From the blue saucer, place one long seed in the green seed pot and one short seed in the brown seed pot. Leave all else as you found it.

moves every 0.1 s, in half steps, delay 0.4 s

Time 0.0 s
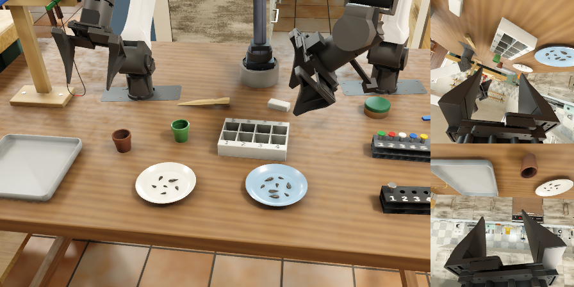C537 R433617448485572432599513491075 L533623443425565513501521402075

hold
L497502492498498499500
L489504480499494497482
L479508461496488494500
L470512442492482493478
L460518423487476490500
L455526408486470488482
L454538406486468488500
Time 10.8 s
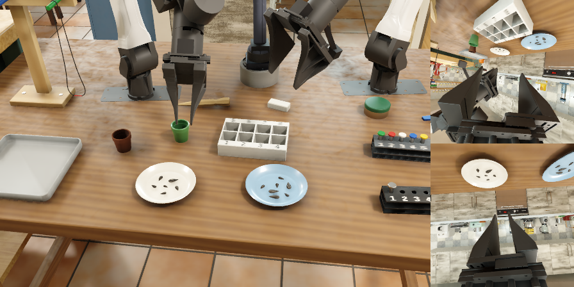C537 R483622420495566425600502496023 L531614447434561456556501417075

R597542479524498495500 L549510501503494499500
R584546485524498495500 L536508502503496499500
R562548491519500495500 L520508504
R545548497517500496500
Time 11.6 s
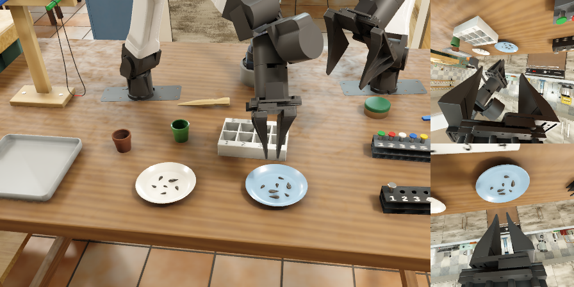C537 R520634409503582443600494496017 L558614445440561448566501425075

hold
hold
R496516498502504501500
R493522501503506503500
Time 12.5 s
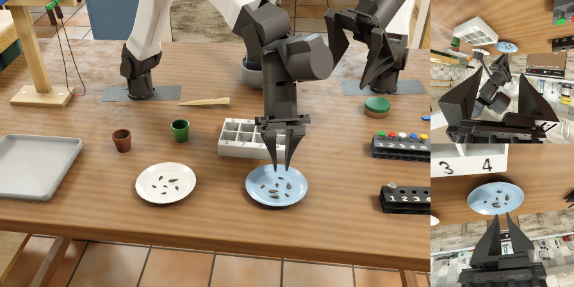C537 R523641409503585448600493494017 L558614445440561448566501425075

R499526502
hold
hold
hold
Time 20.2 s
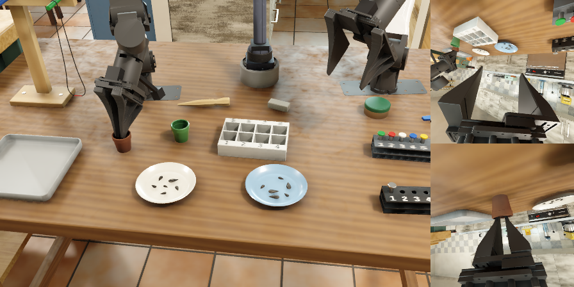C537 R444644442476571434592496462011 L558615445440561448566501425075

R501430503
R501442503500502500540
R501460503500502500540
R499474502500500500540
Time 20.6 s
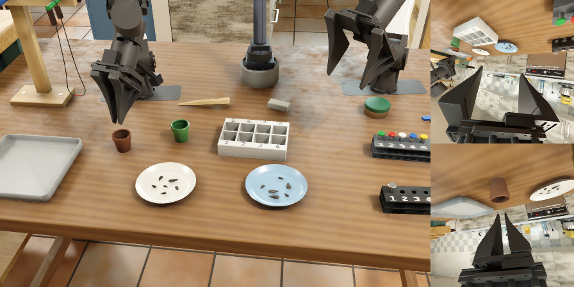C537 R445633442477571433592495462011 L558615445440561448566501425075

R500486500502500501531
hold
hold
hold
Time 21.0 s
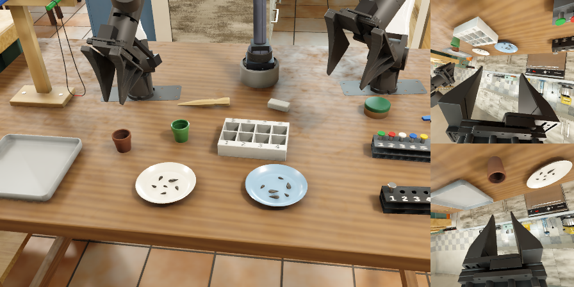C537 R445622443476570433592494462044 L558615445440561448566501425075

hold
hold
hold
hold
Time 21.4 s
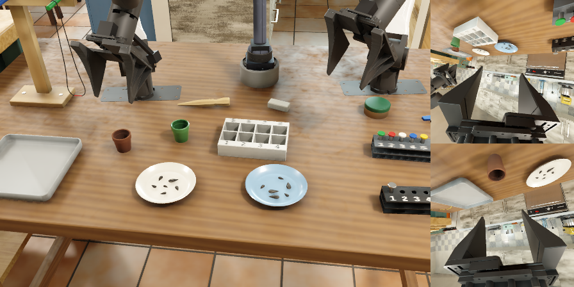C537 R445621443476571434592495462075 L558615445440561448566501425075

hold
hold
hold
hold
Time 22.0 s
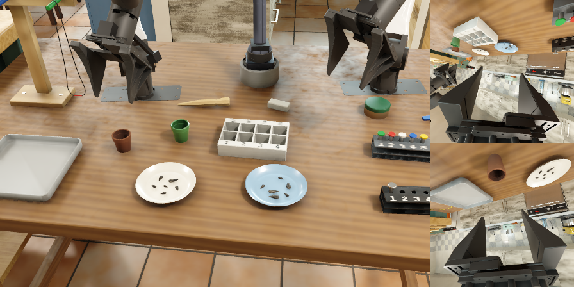C537 R445621443476571434592495462075 L558615445440561448566501425075

done
